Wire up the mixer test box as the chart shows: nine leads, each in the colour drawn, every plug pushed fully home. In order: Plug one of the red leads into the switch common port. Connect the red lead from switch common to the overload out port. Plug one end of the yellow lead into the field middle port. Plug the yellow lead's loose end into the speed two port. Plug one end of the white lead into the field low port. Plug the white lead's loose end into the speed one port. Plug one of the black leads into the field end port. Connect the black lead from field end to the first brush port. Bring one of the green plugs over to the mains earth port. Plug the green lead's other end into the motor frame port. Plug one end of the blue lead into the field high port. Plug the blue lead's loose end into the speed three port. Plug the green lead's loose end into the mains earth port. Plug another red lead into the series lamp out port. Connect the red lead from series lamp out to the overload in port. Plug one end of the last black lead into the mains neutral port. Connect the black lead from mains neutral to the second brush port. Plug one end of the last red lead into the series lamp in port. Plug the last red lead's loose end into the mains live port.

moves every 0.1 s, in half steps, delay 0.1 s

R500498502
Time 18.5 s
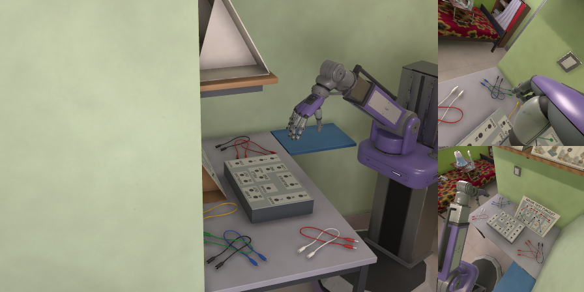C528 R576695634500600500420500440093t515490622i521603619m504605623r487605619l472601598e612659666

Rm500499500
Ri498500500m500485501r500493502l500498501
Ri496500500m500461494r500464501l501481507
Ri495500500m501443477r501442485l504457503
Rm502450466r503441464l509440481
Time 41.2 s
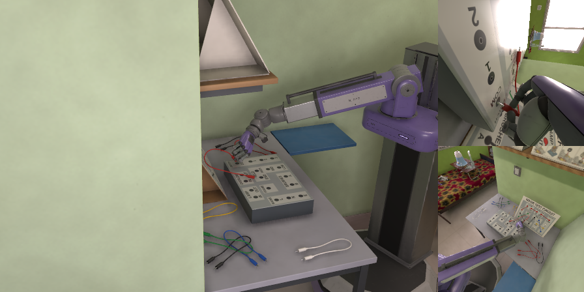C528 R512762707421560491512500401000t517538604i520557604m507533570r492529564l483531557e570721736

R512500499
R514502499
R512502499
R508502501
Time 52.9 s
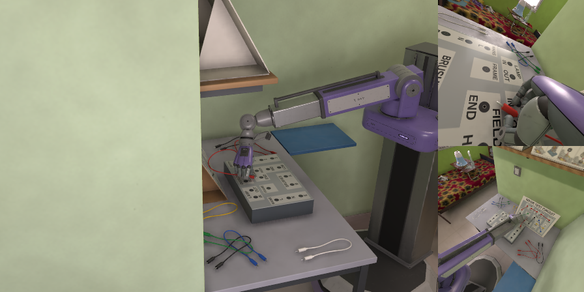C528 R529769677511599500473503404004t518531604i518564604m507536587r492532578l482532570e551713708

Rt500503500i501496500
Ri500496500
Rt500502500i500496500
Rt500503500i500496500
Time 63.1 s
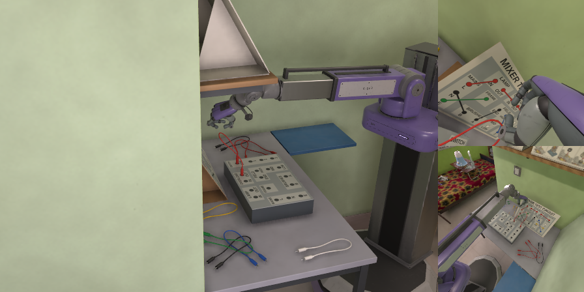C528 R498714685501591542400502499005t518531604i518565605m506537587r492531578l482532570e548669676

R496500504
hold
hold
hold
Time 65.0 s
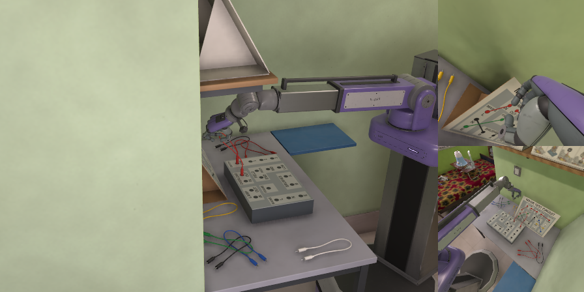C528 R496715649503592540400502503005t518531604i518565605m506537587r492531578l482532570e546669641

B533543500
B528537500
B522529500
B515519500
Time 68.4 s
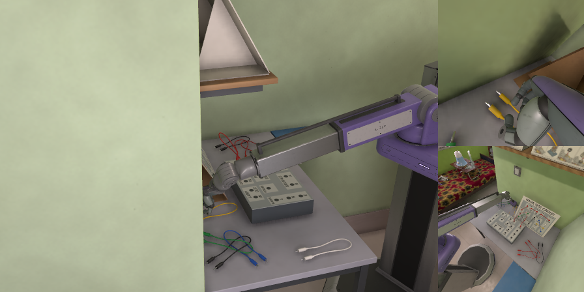C528 R481779629494599491437504578005t518531604i518565605m506537587r492531578l482532570e527722621

R487536493500504502500
R496532498
R502524500
R502512500500500500500
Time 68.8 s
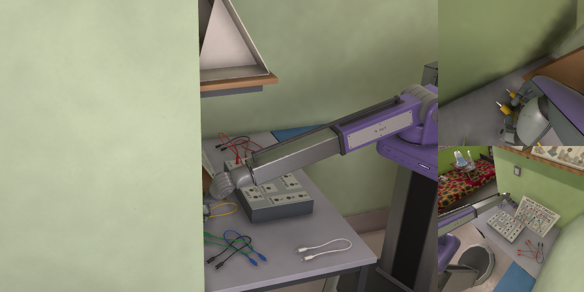C528 R479785627494599491439503579005t518531604i518565605m506537587r492531578l482532570e525728620

R502506500
Rt500502500i500499501
Rt500505500i501496501
hold
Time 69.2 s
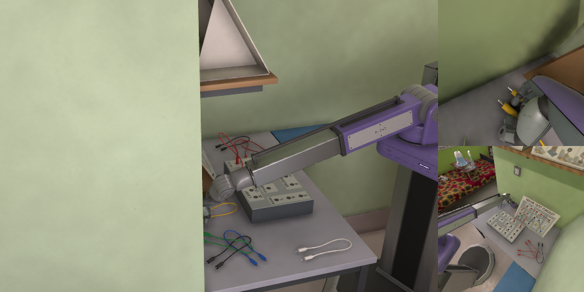C528 R479786628493599491439503579004t518531604i518564604m506537587r492531578l482532570e525729619

Ri500496500
Rt500502500i500496500
Rt500498500i499500500
Rt500500499i500498499m500499499r500500498l500500499
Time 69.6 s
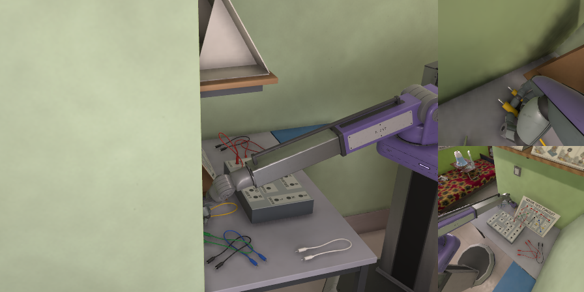C528 R479786627494599491439503579000t518535604i519559604m506537587r492531578l482532570e525729619

Rt501503498i501497498m500498496r500499496l501499496
Rt501505498i501496498
Rt500504498m500498496r500499496l502499496
Rt500505498i501494498m500498496r500499496l502500496
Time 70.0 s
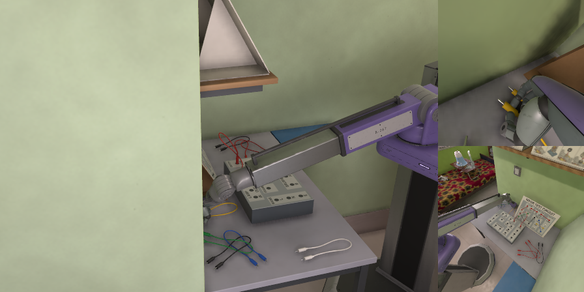C528 R479786627494599491439503579000t518536603i519558603m507535583r492530574l483531566e525729619

Rm500498496r500499496l501500496
Rm500499496r500499496l501499496
Rm500499496r500499496l500499496
Rm500499496r500499496
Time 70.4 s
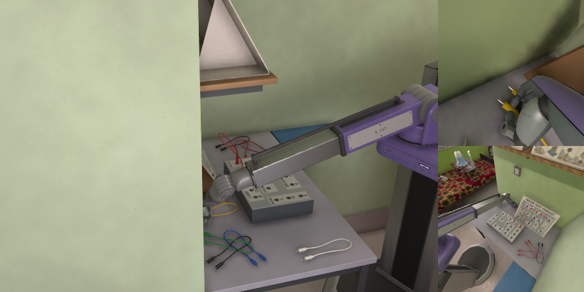C528 R479786627494599491439503579000t518537603i520558603m507533578r492529570l484531561e525729619

Rm500499496r500499496l500500498
Rm500499496r500500496l500501498
hold
R500496502t501509495i502490494m500501498l501500501
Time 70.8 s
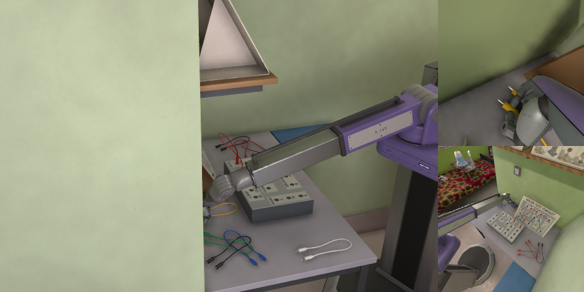C528 R479786627494599491439503579000t518537603i519558603m507532573r492529566l483531557e525729619

R500488502t501515491i503485490r500501498
R500474500t502516490i502484489m500501499l501500501
R502458500t503518489i501484488m500500499r500500497
R502438500i503484489m500500499
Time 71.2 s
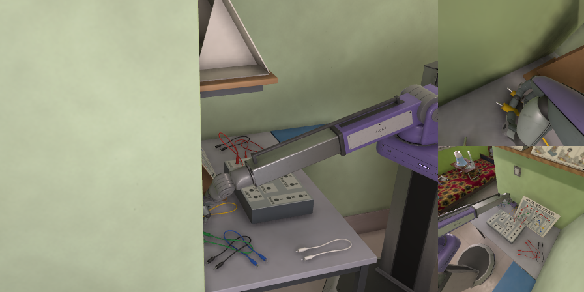C528 R479783627494599491439504579000t517537604i519556603m507533571r492529566l483531557e525725619

R504420502500498500500m500500499l500500499
R506402503502492498500
R508390503505486494500
R508382503507474493500
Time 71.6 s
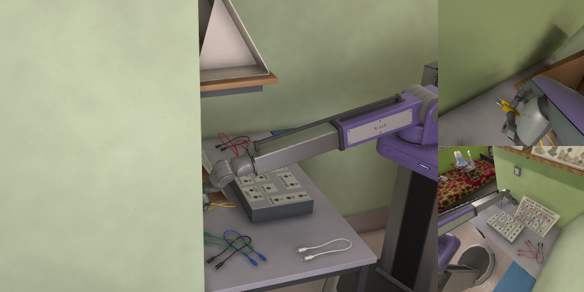C528 R480763628496600492435503576000t517537604i519556603m507533570r492529564l483531556e527709620

R510380503509464491500
R514384503511456491500
R516390502515448490500
R518400502517444490500
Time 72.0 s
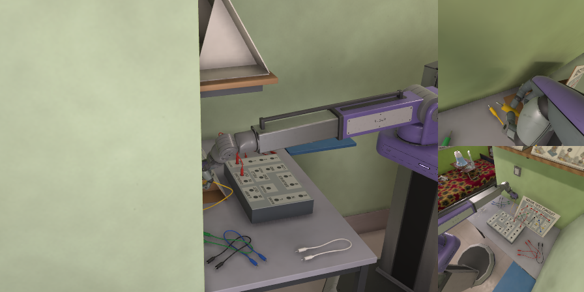C528 R482740628504600500415503553000t517537604i519556603m507533570r492529564l483531556e530688623

R518408502519444492500
R520416502519446494500
R520422502521446496500t504518487i503485489m500500499l501500501
R522428502520444498500
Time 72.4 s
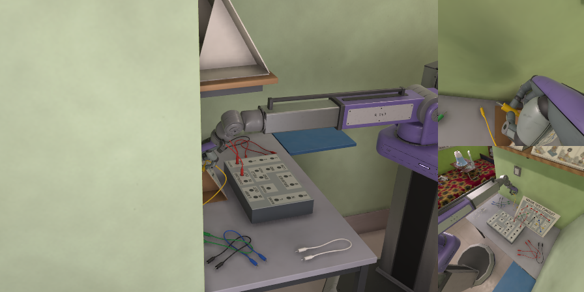C528 R486724629506599514402503521000t517537604i519556603m507533570r492529564l483531556e536673626

R524432504520444500500
R526434505520444502500
R526436505520446504500
R528436505519446506500
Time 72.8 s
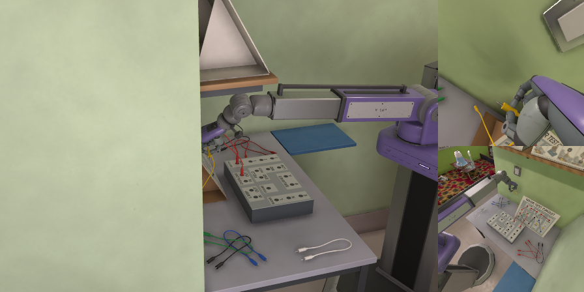C528 R490709630494595531403502477000t517537604i520556603m507533570r492529564l483531556e544663630

R529438507517444508500
R531438507517444510500
R533440510517444510500
R535442510517446512500
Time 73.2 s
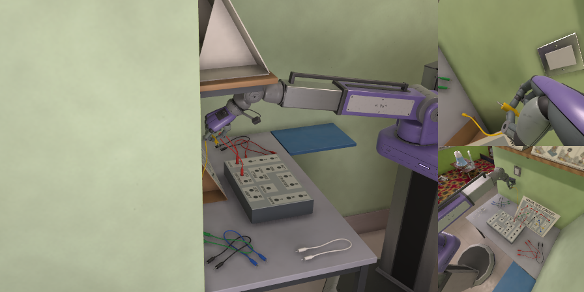C528 R496696631474589537419501442000t517537604i520556603m507533570r492529564l483531556e553654637

R537442512515446514500
R539442512512444515500
R543440515510444517500
R548438517508444519500
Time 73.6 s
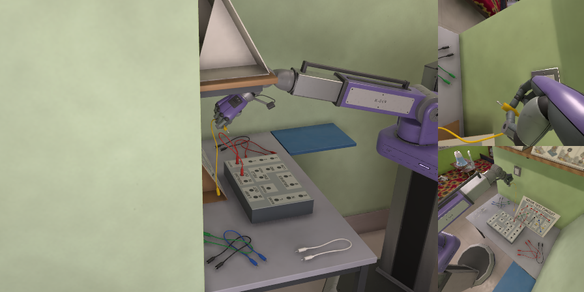C528 R502685633454583533443501418000t517537604i520556603m507533570r492529564l483531556e563647647

R554436520506444519500
R560438520506448517500
R566440523505456515500
R566448521501468510500
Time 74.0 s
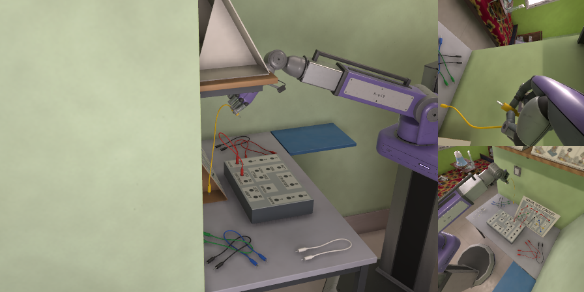C528 R514671636433573513481500402000t517537604i520556603m507533570r492529564l483531556e574640659

R558464518499480506500
R541480512500490502500
hold
R504498502
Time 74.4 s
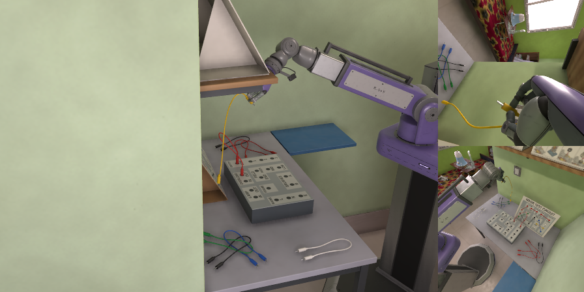C528 R523665639429570507490500400000t517537604i520556603m507533570r492529564l483531556e581637664

hold
hold
hold
B499501500
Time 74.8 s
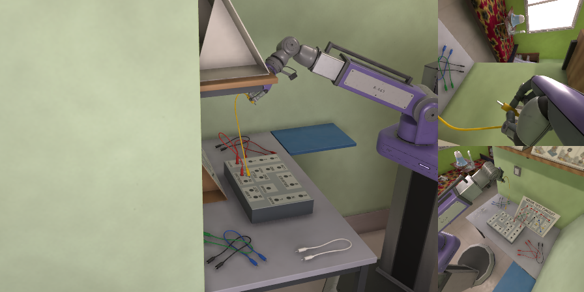C528 R522665639430571507490500400000t517537604i520556603m507533570r492529564l483531556e581637664

B491504500
Rt504518486i503485490 B477510500
B463515500
B455518500
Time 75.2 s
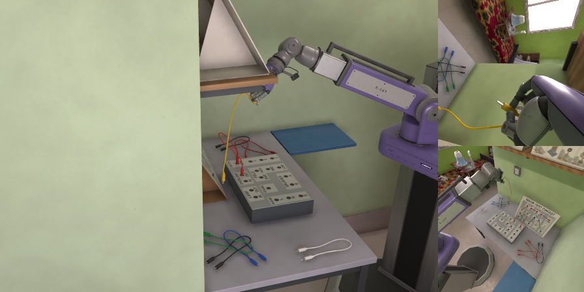C528 R532666641430571507490500400000t519538604i519557603m507533570r492529564l483531556e590637666

B452520500
B457518499
B466514499
B480508500
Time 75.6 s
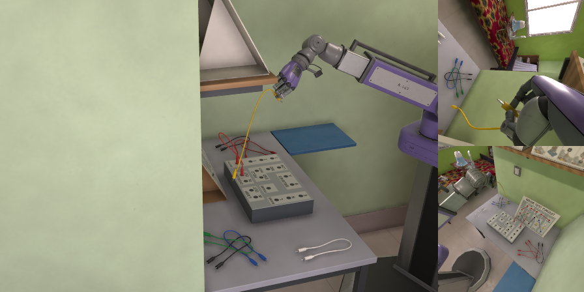C528 R552665646430571507490500401000t519538604i519557604m507533570r492529564l483531556e609637671

hold
hold
hold
hold
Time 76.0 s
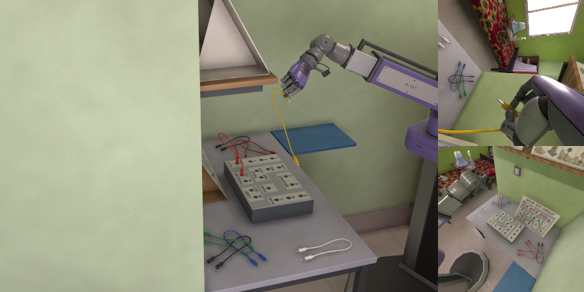C528 R552666647430571507490500401000t519538604i519557604m507532570r492529564l483531556e611637672

hold
hold
hold
hold
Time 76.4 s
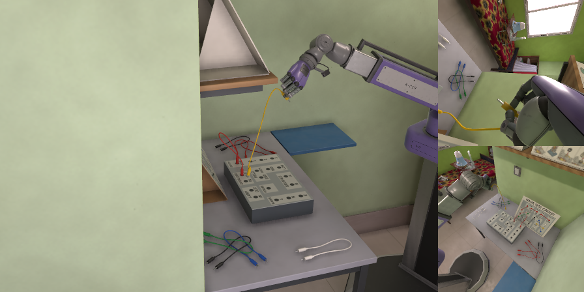C528 R553666647430571507490500401000t519538604i519557604m507532570r492529564l483531556e611637672

R520500502500504500500
R536500502500508500500
R542500500498524498500
R536500500499540494500
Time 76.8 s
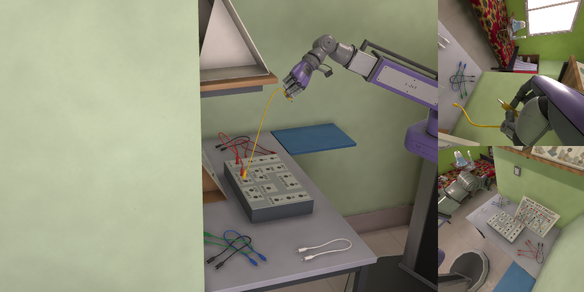C528 R557666647430571510486500401000t519538604i519557604m507533570r492529564l483531556e618638670

R528500497499552494500
R521498496499556494500
R517498496497560494500
R516498498497562494500t501518487
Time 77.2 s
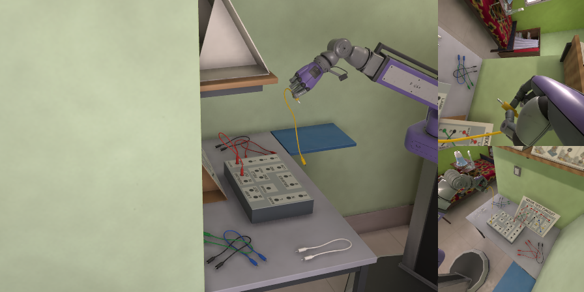C528 R563666647444575535447500415000t519538604i519557604m507532570r492529564l483531556e626637659

R514498497496562496500
R512498497496560496500
R510498497494560495500
R510498499494562495500
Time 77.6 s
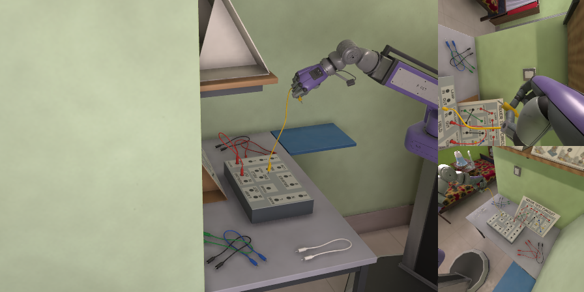C528 R566666647463578550419499441000t518538604i519557604m507532570r492529564l483531556e627636646

R512498499494562497500
R512498501494562497500
R512500501494560497500
R510500501494562497500
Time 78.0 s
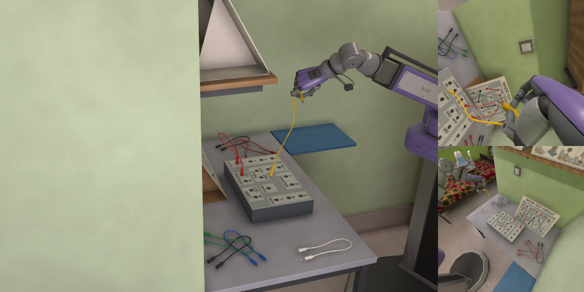C528 R570666648488581557402499480000t518538604i519557604m507532570r492529564l483531556e622634635

R512500501494562497500
R514498503494562499500
R518498504494562499500
R518500504494560501500
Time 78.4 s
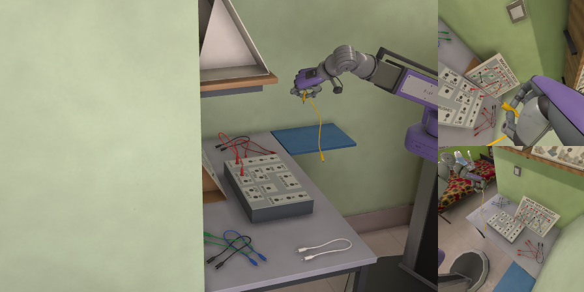C528 R573667648512584552403499523000t518538604i519557604m507533570r492529564l483531556e615632627

R516502498494552501500
R505504488496542500500
R464508478498526500500
R422518472
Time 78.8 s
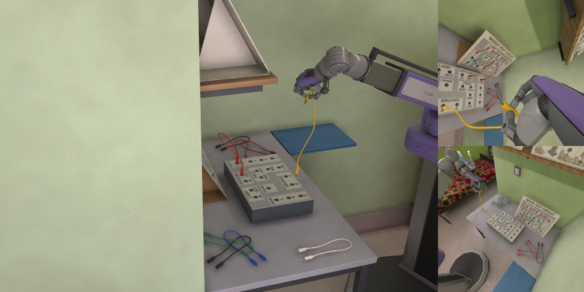C528 R574668645527587542417499555000t518538604i519557604m507532570r492529564l483531556e606632622

R421552482500500498500
R448588497500494498500
R476610514502484498500
R489612527504472498500
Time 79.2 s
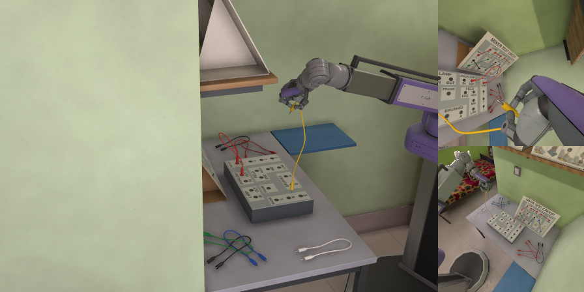C528 R561683643527586544415500553000t518538604i519557604m507532570r492529564l483531556e595645620

R492604541506456497500
R490590553508446497500
R488576559510440497500
R488564559512438497500
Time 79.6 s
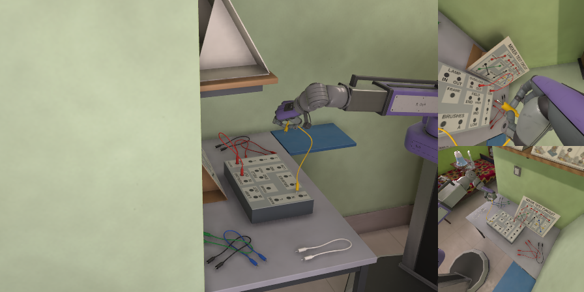C528 R559700652515582555403500526000t518538604i519557604m507532570r492529564l483531556e603663631

R488554559514438499500
R488548559512438503500
R490544559512440505500i504484488
R490544559512440505500
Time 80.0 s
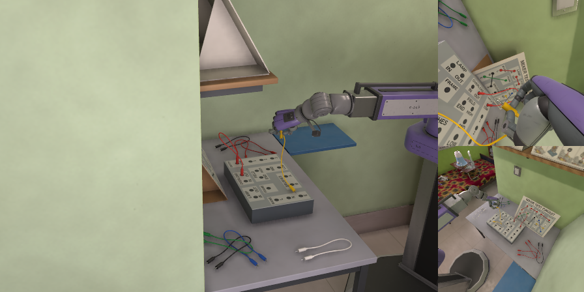C528 R554711664490577563401501484000t518538604i519557604m507532570r492529564l483531556e612674648

R490546559512438505500
R490548559511438507500
R490548561511440509500
R487550563509442509500
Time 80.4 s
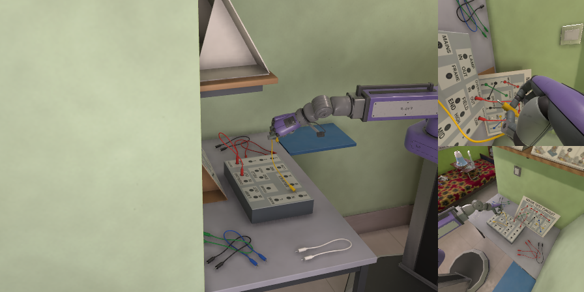C528 R550723676458569558420501440000t518538604i519557604m507532570r492529564l483531556e617684668

R487554563507444509500
R487558565507446511500
R485566567505452511500
R481578568505458511500
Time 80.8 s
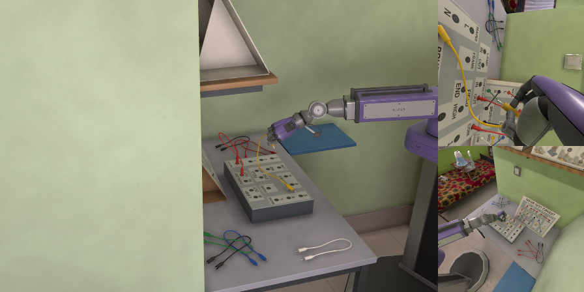C528 R547735689435564542447501415000t518538604i519557604m507532570r492529564l483531556e616696689

R481588562503468508500
R487592545501482506500
R493584525
R499568512500498500500
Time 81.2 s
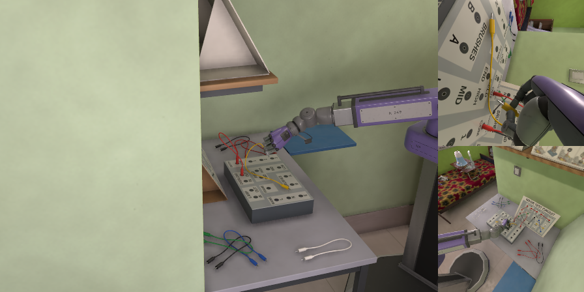C528 R543751697427560532460500408000t518538604i519557604m507532570r492529564l483531556e612713702

R502544502
R502520500
hold
hold
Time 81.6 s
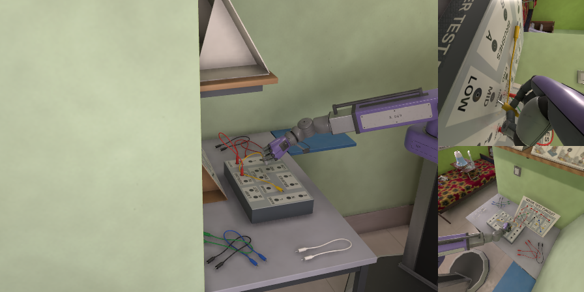C528 R543759698426560531461500408000t518538604i519557604m507532570r492529564l483531556e612718703

hold
hold
R498504498
R498508496
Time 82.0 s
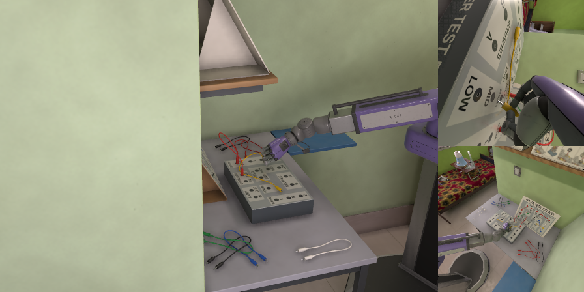C528 R543760698427560531460500408000t518538604i519557604m507532570r492529564l483531556e612718703

R498510496
R500508498
R500508498
R502508498
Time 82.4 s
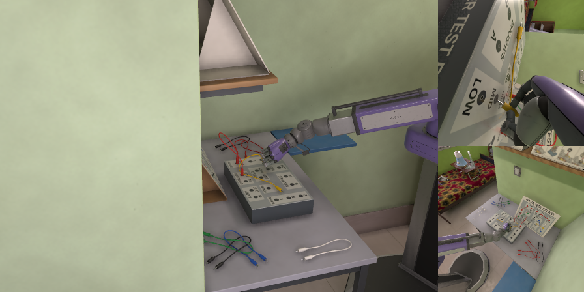C528 R543762698427560532460500408000t518538604i519557604m507532570r492529564l483531556e611720702

R504504496
R508502497
R513502495
R513502495
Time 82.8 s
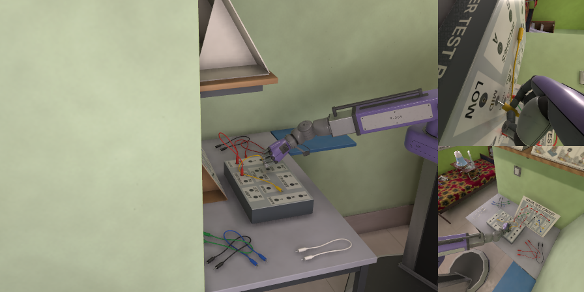C528 R544762697427560532460500408000t517538604i519557604m507532570r492529564l483531556e612720702

R513500493
R513502493
R513504493
R513504493
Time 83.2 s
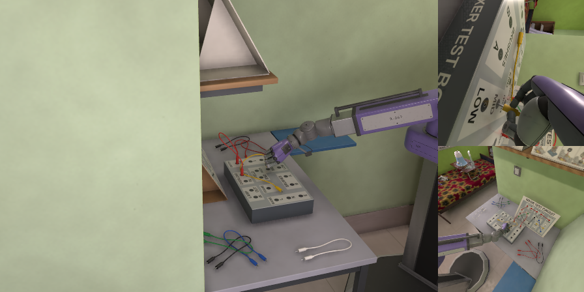C528 R546762696427560532460500408000t516538604i519557604m507532570r492529564l483531556e614720701

hold
hold
hold
hold
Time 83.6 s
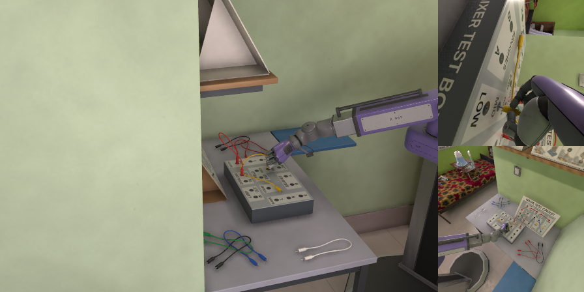C528 R547762696427560532460500408000t516538604i519557604m507532570r492529564l483531556e615720700

R502504498
R504506498
R504508498
R502508500
R502510500
